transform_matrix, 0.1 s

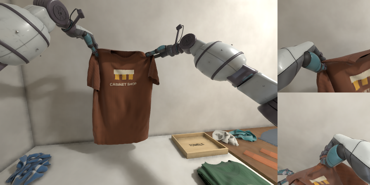R 919 -170 727, 21 95 -23, 98 -20 6, 0, tips 20 46 153, 31 61 154, 5 59 153. L 917 165 727, 51 -37 -78, -83 1 -55, 0, tips 21 -51 154, 31 -66 156, 6 -63 154. Base. Head -8 8. Camera 252 -13 564, 98 -14 -14, -14 -99 0
right matrix: -0.005 0.977 0.212 0.919 0.239 -0.205 0.949 -0.170 0.971 0.055 -0.233 0.727; gripper: 0.000; thumb: 0.020 0.046 0.153; index: 0.031 0.061 0.154; middle: 0.005 0.059 0.153
left matrix: -0.211 -0.833 0.512 0.917 -0.930 0.010 -0.367 0.165 0.301 -0.554 -0.776 0.727; gripper: 0.000; thumb: 0.021 -0.051 0.154; index: 0.031 -0.066 0.156; middle: 0.006 -0.063 0.154
base: 0.000 0.000 0.000
head: -0.138 0.138

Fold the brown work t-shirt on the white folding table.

right matrix: -0.008 0.973 0.230 0.937 0.249 -0.221 0.943 -0.167 0.968 0.065 -0.241 0.720; thumb: 0.026 0.082 0.137; index: 0.028 0.037 0.143; middle: 0.007 0.049 0.148
left matrix: -0.271 -0.822 0.500 0.934 -0.925 0.079 -0.372 0.167 0.267 -0.563 -0.782 0.719; thumb: 0.026 -0.088 0.137; index: 0.029 -0.040 0.144; middle: 0.007 -0.054 0.149
head: -0.137 0.138
